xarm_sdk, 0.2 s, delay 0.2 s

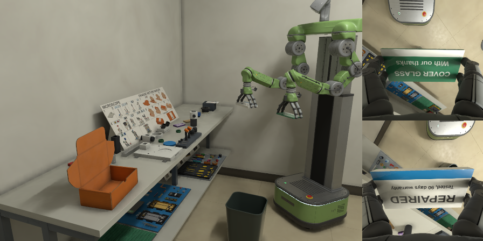R 448 -283 142, 0 0 -100, 0 100 0, 126, tips 18 -91 135, 18 91 135, -18 91 135, -18 -93 135. L 388 113 146, 0 0 -100, 0 100 0, 126, tips 19 83 141, 18 -84 140, -18 -84 140, -18 84 140. Base. Camera 1737 1532 596, -37 -90 -25, -92 38 -2
right.set_servo_cartesian([447.5, -283.1, 142.0, -179.9, 0.1, -180.0])
right.set_gripper_position(850)
right.move_thumb(18.3, -91.0, 134.8)
right.move_index(18.4, 91.4, 135.0)
right.move_middle(-18.4, 91.3, 135.1)
right.move_ring(-18.4, -92.5, 134.8)
left.set_servo_cartesian([388.4, 113.2, 145.7, 179.8, -0.2, 180.0])
left.set_gripper_position(850)
left.move_thumb(18.6, 83.3, 140.8)
left.move_index(18.4, -84.5, 140.0)
left.move_middle(-18.4, -84.1, 140.4)
left.move_ring(-18.4, 83.7, 140.5)
base.move(0.0, 0.0, 0.0)

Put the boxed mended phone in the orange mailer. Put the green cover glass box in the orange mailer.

right.set_servo_cartesian([447.4, -281.5, 143.2, -179.7, 0.1, -180.0])
right.move_thumb(18.3, -80.7, 140.7)
right.move_index(18.4, 73.8, 143.7)
right.move_middle(-18.4, 73.8, 143.7)
right.move_ring(-18.4, -72.7, 144.8)
left.set_servo_cartesian([388.2, 114.6, 145.7, 179.9, -0.2, 180.0])
left.move_thumb(18.6, 70.7, 146.1)
left.move_index(18.4, -67.1, 147.1)
left.move_middle(-18.4, -65.8, 147.6)
left.move_ring(-18.4, 63.6, 147.9)
base.move(14.6, 29.1, -1.3)
